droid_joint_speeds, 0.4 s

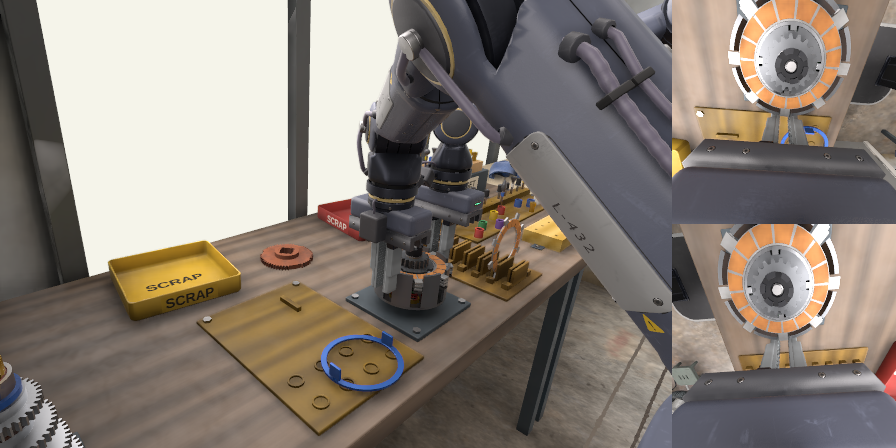R joints -10 42 10 85 -29 63 -57, 516 -98 68, -1 0 -100, 100 0 -1, 11. L joints -10 47 20 81 -35 67 -47, 516 41 68, 0 0 -100, -100 0 0, 11. Torso joints 430. Base. Camera 167 490 377, 66 -65 -37, -69 -72 4

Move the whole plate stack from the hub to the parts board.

[-0.03, -0.09, 0.03, -0.09, 0.04, 0.18, -0.03, 1.00, -0.03, -0.09, 0.03, -0.09, 0.06, 0.17, -0.04, 1.00, 0.000, 0.000, 0.000, 0.000]
